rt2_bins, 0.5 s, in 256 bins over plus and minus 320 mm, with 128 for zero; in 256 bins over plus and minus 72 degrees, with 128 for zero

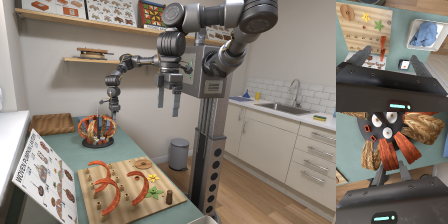R 484 -357 158, 1 1 -100, 7 -100 0, 36. L 432 430 443, 0 0 -100, 0 100 0, 110. Base. Camera 702 1006 598, -42 -87 -25, -91 41 7

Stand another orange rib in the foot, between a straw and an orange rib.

0 128 128 128 128 128 128 137 128 128 128 128 128 128 0 128 128 128
